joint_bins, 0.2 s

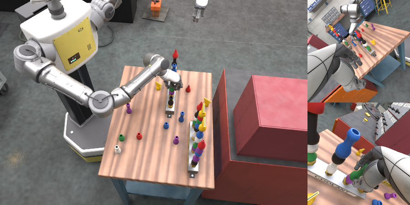R joints 78 8 -64 80 -136 76 -125, 565 234 130, 0 -1 -100, 87 49 0, 26, tips 15 29 134, 26 71 135, 7 71 135, -12 47 60. L joints 3 111 -9 80 148 -82 -82, 439 640 297, 0 0 -100, -37 93 0, 42, tips 14 -21 134, 26 -80 135, 6 -80 135, -11 -43 71. Torso joints 741. Base. Camera 987 -465 1196, -34 43 -83, 78 62 0

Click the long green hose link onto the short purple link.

136 130 136 130 136 136 126 86 127 123 129 128 133 129 128 133 128 128 127 130 128 128 128 128 127 128 129 103 128 128 128 128 128 128 128 128 128 128 128 128 128 128 128 128
